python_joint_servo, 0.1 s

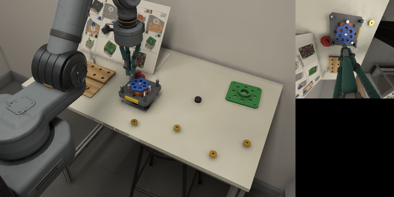R joints 3 -7 31 115 -10 39 34, 553 13 130, 0 1 -100, -65 -76 -1, 11. Torso joints 844. Base. Camera -146 -461 781, 63 36 -69, 49 -87 0
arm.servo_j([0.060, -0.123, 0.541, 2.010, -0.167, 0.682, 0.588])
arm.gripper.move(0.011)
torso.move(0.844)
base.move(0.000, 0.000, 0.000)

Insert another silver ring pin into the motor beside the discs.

arm.servo_j([0.058, -0.124, 0.543, 2.014, -0.165, 0.677, 0.589])
arm.gripper.move(0.007)
